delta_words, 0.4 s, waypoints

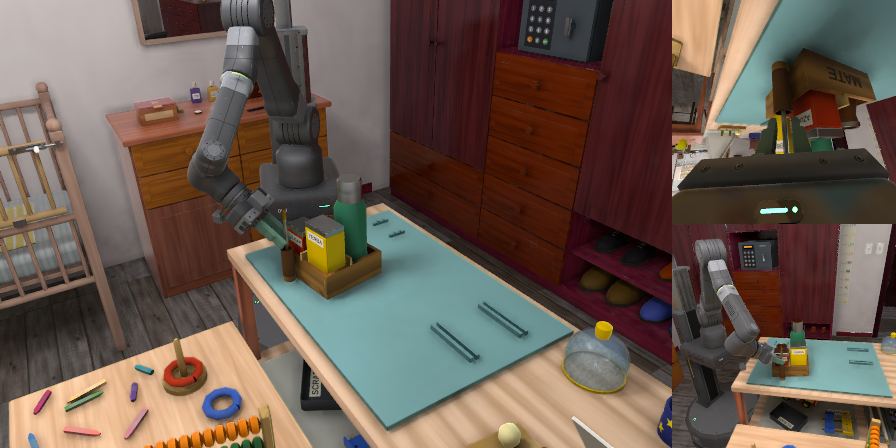R -141 573 1005, 72 64 -28, 36 0 93, 19. Camera 1468, -2 47 88, 100 4 0

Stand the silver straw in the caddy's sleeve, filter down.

R left 51 up 91 away 20
